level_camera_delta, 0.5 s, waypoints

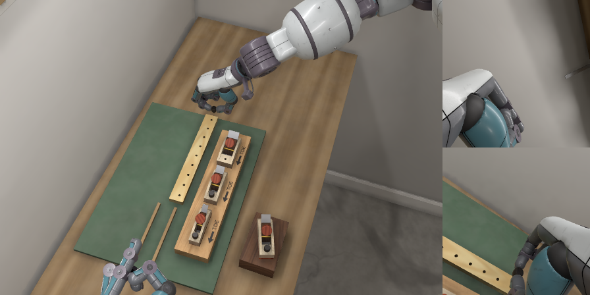R -13 1018 864, 0 100 0, -95 0 32, 3, tips 24 40 133, 27 72 135, 9 56 79. L -130 697 295, 5 -18 98, 100 1 -4, 0, tips 29 -54 100, 26 -60 154, 8 -54 93. Base. Camera 1130, 1 81 58, 100 -1 0

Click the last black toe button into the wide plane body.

R524500396501499500497t501504498i501495498m500499501 L500500500499500500500t500500500i500500500m500500500 B500500500
